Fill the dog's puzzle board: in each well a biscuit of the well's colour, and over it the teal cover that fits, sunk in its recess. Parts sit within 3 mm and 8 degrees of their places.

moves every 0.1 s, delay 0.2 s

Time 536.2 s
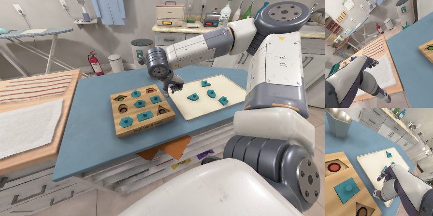C548 R509585359500600499566501575015t515526624i515569626m506543574r490540566l479539559e572515334 L386531301500600500553500415096t515512623i521394624m504394625r487393622l472396602e369512207

R545500537500496500500e543534484
R545500537501496500500e537535484
R546500537501496500500e530532484
R545500537501496500500e526529484
R545500537501496500500
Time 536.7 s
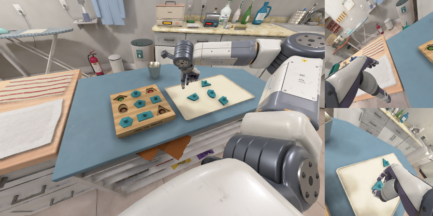C548 R531584377500600499561501579015t515526624i515569626m506543574r490540566l479539559e593530327 L386531301500600500553500415096t515512623i521394624m504394625r487393622l472396602e369512207

R545501536501496499500
R545502536501496499500
R544504536500496500500
R543509536500496500500
R540515533501497500500
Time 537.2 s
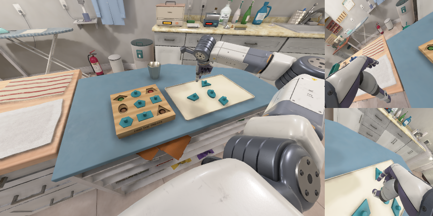C548 R553585395500600500556500583015t515526624i515569626m506543574r490540566l479539559e603541320 L386531301500600500553500415096t515512623i521394624m504394625r487393622l472396602e369511207

R531519526501497500500
R519521516
R507516507
R501509502
hold
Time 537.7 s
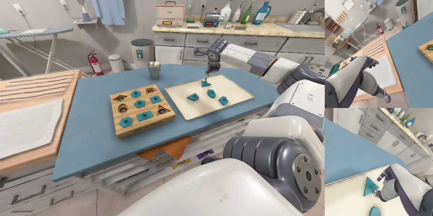C548 R571592408500600499551501586015t515526624i515569626m506543574r490540566l479539559e605544318 L386531301500600500553500415096t515512623i521394624m504394625r487393622l472396602e369511207

hold
hold
R500506500
R500513500t500505500i501493500
R500518500
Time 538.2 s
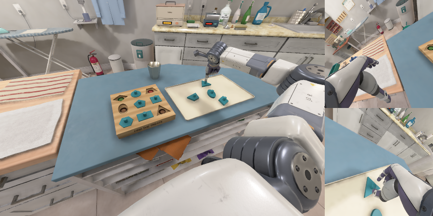C548 R572594409500600500551500586015t515526624i515569626m506543574r490540566l479539559e605545318 L386531301500600500553500415096t515512623i521394624m504394625r487393622l472396602e369511207

R500516500t500505500i501492499
R500510500t500504500i500492499
R500504500t500504500
Rt500501499i500499499
Rt500506498i501495498m500500498r500500499l500500499
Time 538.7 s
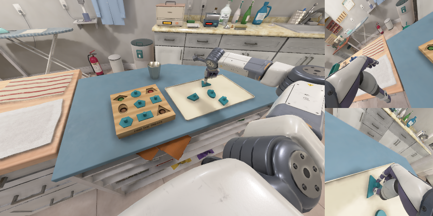C548 R572601409500600500551500586006t515531625i516560626m506543574r490540566l479539559e605545318 L386531301500600500553500415096t515512623i521394624m504394625r487393622l472396602e369511207

Rt500507498i501494498m500500497r500500497l500500497
hold
Rm500500497r500500497
R500496500t501507498m500500497r500500497l500500498
R500487500i501494498m500500497l501501498
R496473497m500500497r500500497l501501498
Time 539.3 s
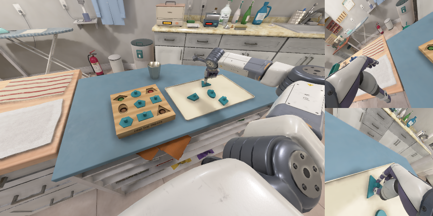C548 R572601409500600500551500586005t515532624i516559625m506544571r491540563l479539557e605545318 L386531301500600500553500415096t515512623i521394624m504394625r487393622l472396602e369511207

R489460490m500500497l500501498
R478458480500499500500
R467465470m500500497r499501498l500501498
R460478463
R456487460500499500500
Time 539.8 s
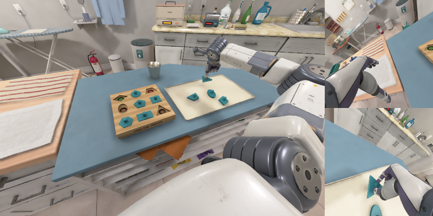C548 R567587405500600500551500586005t515532624i516559625m506544567r491540559l479541553e606544317 L386531301500600500553500415096t515512623i521394624m504394625r487393622l472396602e369511207

R455494459499498500500m500501499r500502499
R454498459499498500500
R454500458e488485511
R454501458499499500500
R455501459500498500500
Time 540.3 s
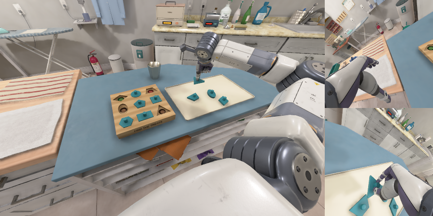C548 R547580387500600500549500587005t515532624i516559625m507545564r490542557l479542552e604542319 L386531301500600500553500415096t515512623i521394624m504394625r487393622l472396602e369511207

R454501458
R454501458499498500500
R454500459
R454502459499499500500e460474522
R454503459499499500500
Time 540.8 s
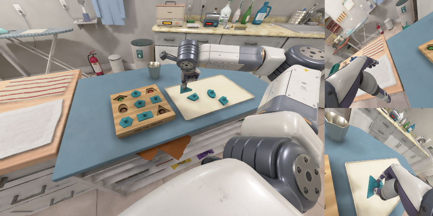C548 R524581366500600501547499588005t515532624i516559625m507545564r490542557l479542552e594534327 L386531301500600500553500415096t515512623i521394624m504394625r487393622l472396602e369511207

R455507459499498500500
R457511460e446474516
R466516468e452478511
R478518480e465490508
R490516490e483501506
